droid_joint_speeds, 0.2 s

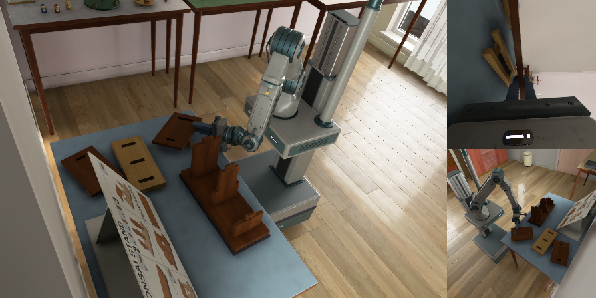R joints -37 39 -1 128 -93 80 77, 517 56 54, 65 -75 -14, 10 -10 99, 11. Torso joints 399. Base. Camera 1017 955 939, -42 -59 -69, -87 47 14

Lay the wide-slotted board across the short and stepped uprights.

[-0.06, -0.10, -0.05, 0.02, -0.01, 0.16, -0.07, 1.00, 0.000, 0.000, 0.000, 0.00]
